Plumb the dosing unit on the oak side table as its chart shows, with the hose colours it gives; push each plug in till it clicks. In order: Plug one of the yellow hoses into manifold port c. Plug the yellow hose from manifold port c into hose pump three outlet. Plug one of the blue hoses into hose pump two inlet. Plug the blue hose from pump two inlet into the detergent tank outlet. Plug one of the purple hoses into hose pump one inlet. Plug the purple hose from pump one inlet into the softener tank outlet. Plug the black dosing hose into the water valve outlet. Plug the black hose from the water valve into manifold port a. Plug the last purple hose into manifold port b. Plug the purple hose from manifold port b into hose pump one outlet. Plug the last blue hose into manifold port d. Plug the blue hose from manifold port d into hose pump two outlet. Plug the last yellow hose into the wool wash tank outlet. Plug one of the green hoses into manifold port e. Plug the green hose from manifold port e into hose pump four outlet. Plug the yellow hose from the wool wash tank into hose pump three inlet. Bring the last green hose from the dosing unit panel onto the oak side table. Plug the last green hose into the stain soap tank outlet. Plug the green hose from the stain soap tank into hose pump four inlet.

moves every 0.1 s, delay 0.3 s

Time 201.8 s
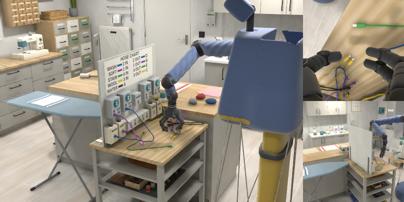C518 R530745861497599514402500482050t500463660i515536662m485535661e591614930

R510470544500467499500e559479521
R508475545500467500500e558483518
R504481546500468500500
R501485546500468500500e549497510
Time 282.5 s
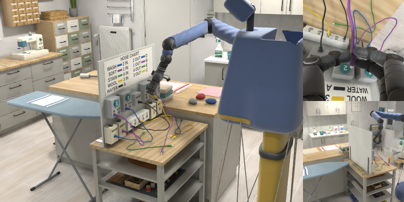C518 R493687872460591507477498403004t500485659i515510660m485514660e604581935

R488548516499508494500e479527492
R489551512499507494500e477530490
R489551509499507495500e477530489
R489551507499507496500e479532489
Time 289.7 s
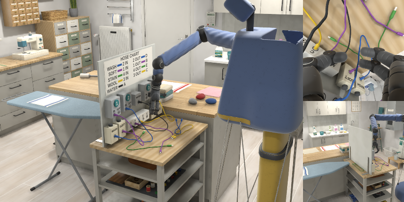C518 R498723876483598496531502405026t500475659i515524660m485523660e594593932

R509521458500469499500
R506527458500470499500e470513484
R504529458500471499500e468515482
R503531458500471500500
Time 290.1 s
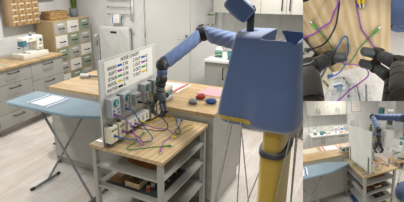C518 R505728859488599490570501429026t500475659i515524660m485523660e588594929

R504531459500471500500e468518479
R504529460500472500500e466515477
R503526463500474500500
R502521469500480500500
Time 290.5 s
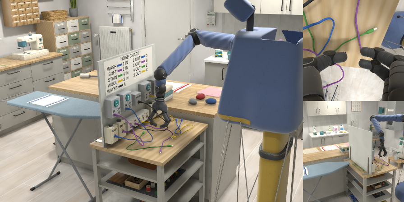C518 R506740844494599487592501461026t500475659i515524660m485523660e577599923

R503516478500485500500
R501507489500492501500
hold
hold
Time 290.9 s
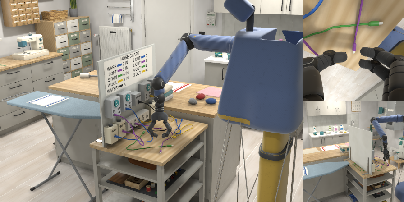C518 R507752829500599486600500497026t500475659i515524660m485523660e562605911

hold
R500509497500500499500
R500521495
R500532494500500499500e492522491
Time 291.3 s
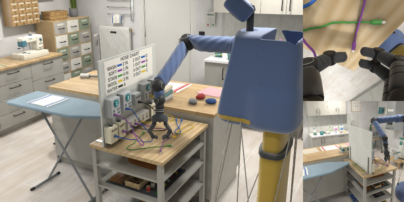C518 R507752828499599486600501499026t500475659i515524660m485523660e562606911

R500536496500501499500
R501533496
R501525497
R501517498e501520497
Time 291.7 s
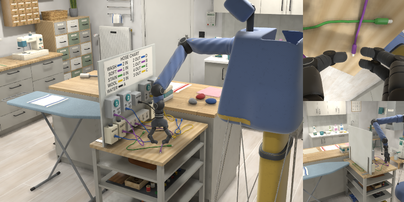C518 R507765827502599486600498499026t500475659i515524660m485523660e558614907

R501512499e504518500
R501506499e504513501
R500502499
hold
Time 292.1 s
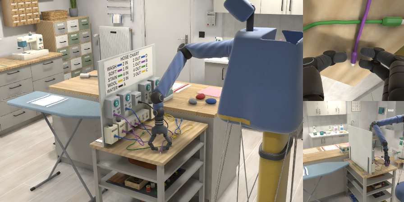C518 R507774826502599486600498499026t500475659i515524660m485523660e559623906

hold
R500501499t500504500i500496500m500496500
Ri500495500m500495500
R500501499t500504500m500495500
R500501499t500504500i500496501m500495500
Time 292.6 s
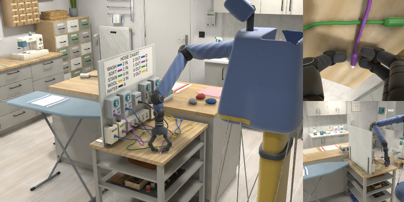C518 R507775826501599486600498499025t500475659i515523660m485523660e559624906

Ri500496501m500495500
Rt500503500m500495500
Rt500503500i500496501m500495500
Rt500504500m500495500
